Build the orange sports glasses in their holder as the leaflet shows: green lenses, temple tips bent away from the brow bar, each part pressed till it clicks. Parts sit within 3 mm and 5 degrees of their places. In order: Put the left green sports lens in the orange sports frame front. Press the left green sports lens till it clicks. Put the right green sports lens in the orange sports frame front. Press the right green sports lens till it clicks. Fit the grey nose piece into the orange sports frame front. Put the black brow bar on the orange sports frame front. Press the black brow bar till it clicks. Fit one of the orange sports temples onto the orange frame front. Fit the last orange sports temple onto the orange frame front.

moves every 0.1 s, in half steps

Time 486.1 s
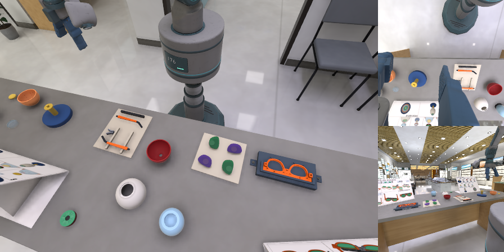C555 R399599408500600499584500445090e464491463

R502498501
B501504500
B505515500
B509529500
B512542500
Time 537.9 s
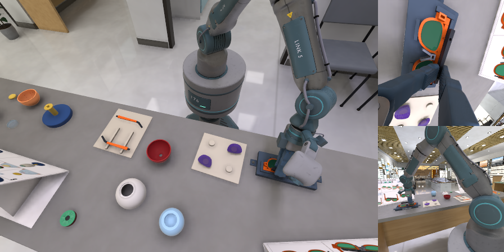C555 R568652303488591461472459413006e545539401

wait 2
R498498504
hold
R498498504
R498500504500498500500
R498502504
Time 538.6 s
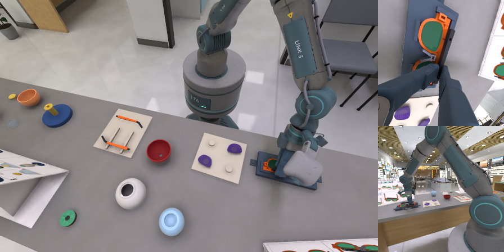C555 R568652303488591461472459413006e545540401

R498502504
R498504504
R498504504
R499504502
R501504503
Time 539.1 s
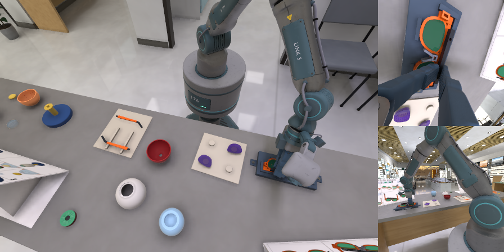C555 R567654304488591461473459413006e546540401

R501504503
hold
hold
R499500502502500501506
hold
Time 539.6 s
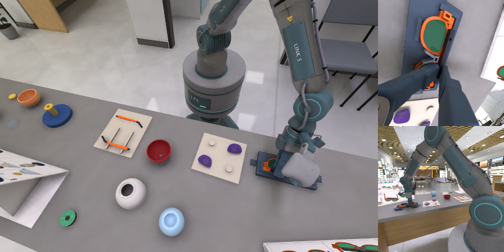C555 R568655304488591461473459413007e546540400

hold
hold
hold
hold
R500494504
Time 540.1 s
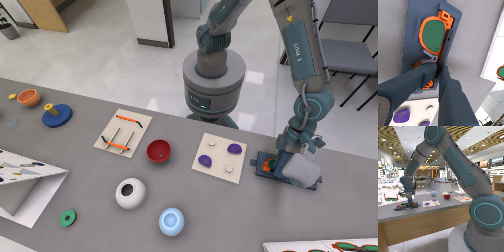C555 R568655303488592462473460412011e546540400

R500480504
R514474504503498499487
R540478503511498496500
R547492502511500496500
R525508503505500498500
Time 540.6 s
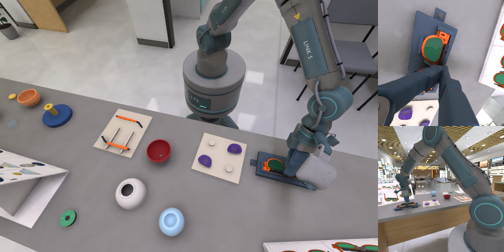C555 R575651304490594467473466410000e548541400

R505514504
R498518504
R498524504
R498532504
R498536504
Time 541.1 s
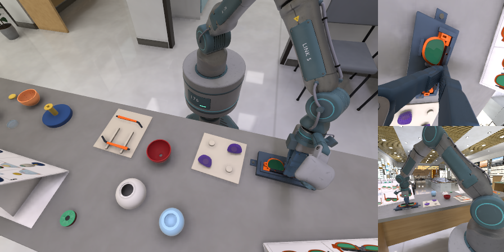C555 R575653304490593466473464411000e548542399

hold
hold
R498504504
R496476505
R477458507504500495500
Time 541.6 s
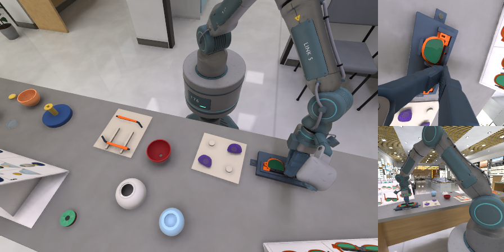C555 R575652304490594467473466410000e548542399

R453448516504500491515
R424452522502498486500
R406456522499494482500
R393462525496494485500
R389468526493496490500
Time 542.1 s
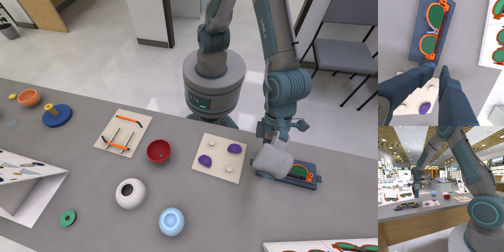C555 R551640309504594467472469409015e534532410

R385476524490498498500
R381480524488500503500
R380484526490502508500
R378486525490504513500
R378490525493504515500
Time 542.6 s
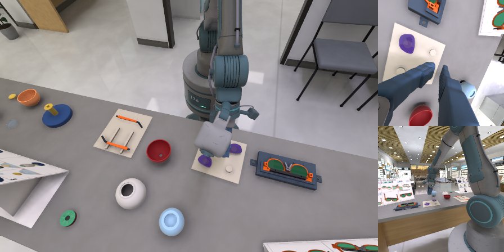C555 R522636314500591458473460413015e523527422

R377494527498504514500
R377496527500504513500
R378498525503504512500
R380502526505504509500
R379506528507504503500
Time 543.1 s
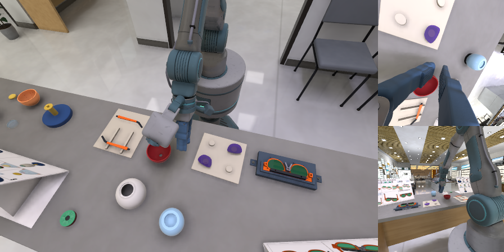C555 R485636321490591459474458413015e515526425

R381508529510500493500
R386510527509498485500
R396514524510496474500
R409514524509494467500
R420514520505494460500
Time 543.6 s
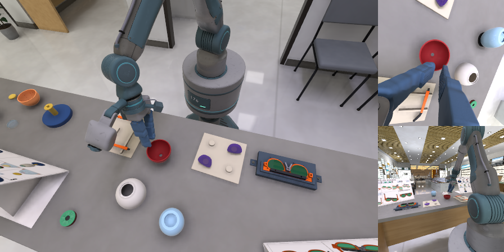C555 R459639327509594467470471409015e499532418

R427514519502492457500
R434514518499492455500
R438516515495492454500
R443516513494492451500
R446518512492494450500
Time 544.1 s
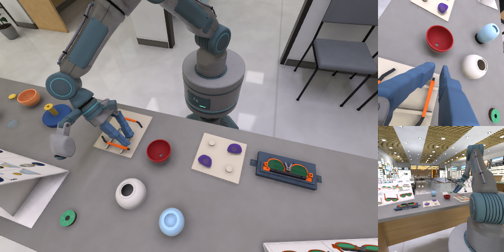C555 R439644331554578468468484407015e472549409

R448520511490496456500
R453524511489496462500
R463524509490498473500
R471524506494500484500
R487512505499502493500
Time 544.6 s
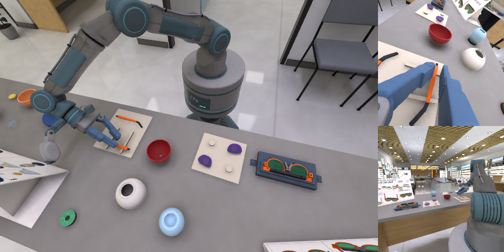C555 R427650333573559464466486407015e452570406

R499504502
hold
hold
R507504499497500501500
R510508498
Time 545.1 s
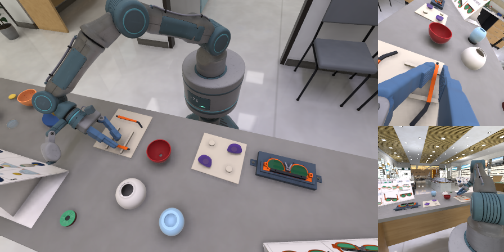C555 R428651333573558464465485407015e451571406

R510510498
R504512500
R502522501
R502528501
R504520500
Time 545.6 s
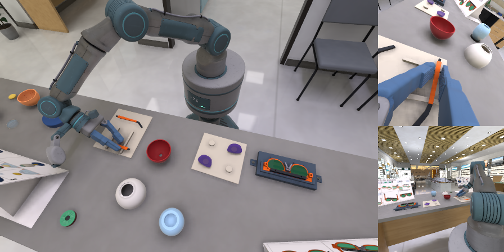C555 R428657333573558464465485407015e450574405

R504506500
R504502500
hold
R504502500500498500485
hold
hold
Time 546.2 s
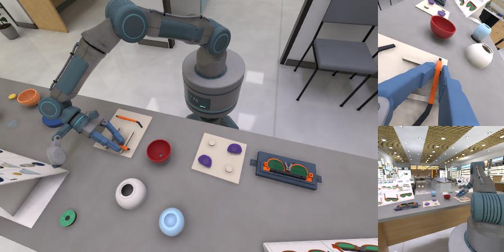C555 R428657333573558464466485407014e450574405

hold
hold
hold
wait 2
R504490500
R506476501502500501500
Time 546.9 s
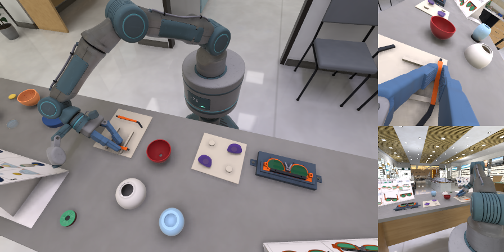C555 R428656333573558464466485407008e450574405

R515458500504500506500
R525448498507500514500
R533444495513502528500
R537448495519504540500
R542450495519506549500
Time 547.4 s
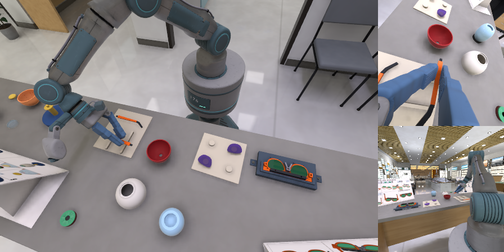C555 R435645332560574469467488407008e463557407

R545454494519508553500
R547458493517510554500
R550462492512510554500
R557462491504510553500
R566460486499512550500
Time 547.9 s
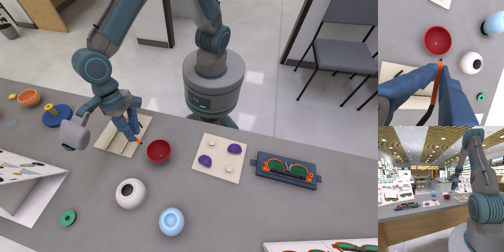C555 R450633329510596474465479409008e492535415

R580458484491514544500
R595458480485512537500
R609462478481508522500
R619468476481504507500
R623476478486502496500
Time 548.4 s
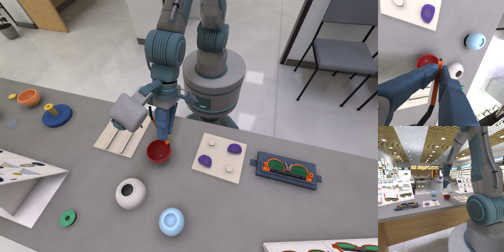C555 R478624323485591461464458417008e514525430

R627484478492498490500
R629490478497496488500
R629496478501494489500
R628502480508492497500
R625510483517492506500
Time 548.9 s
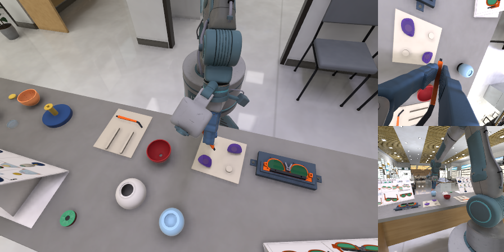C555 R513622318491592461466461415008e522524431

R618516484527490517500
R608520486531486528500
R596522487533488533500
R588524490534490536500
R582530490531492538500
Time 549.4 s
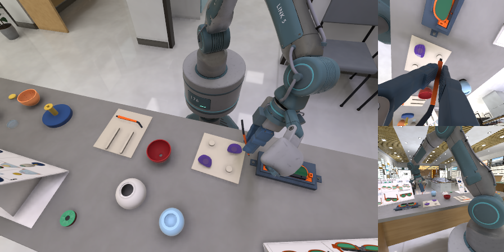C555 R541629314466593487484481403008e535533410

R579536492528492539500
R571540493525492536500
R563544492521492530500
R549542494513494519500
R535536496507496510500
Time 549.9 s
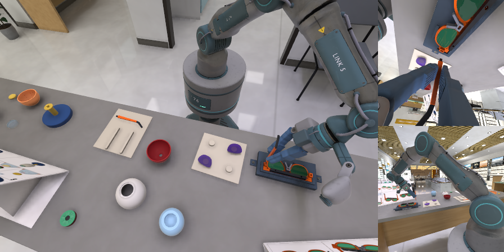C555 R558641311442582501494497400008e555551391

R517520501
R505506503500498500500
hold
hold
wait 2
R497496503
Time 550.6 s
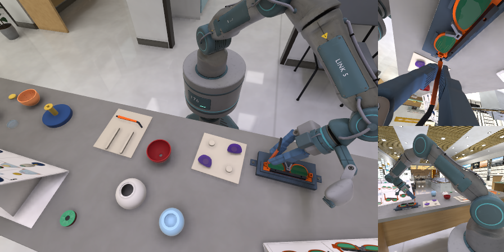C555 R560643311442581501495497400008e557553389

R496496505
hold
hold
hold
R500502504
R499506506503500499500
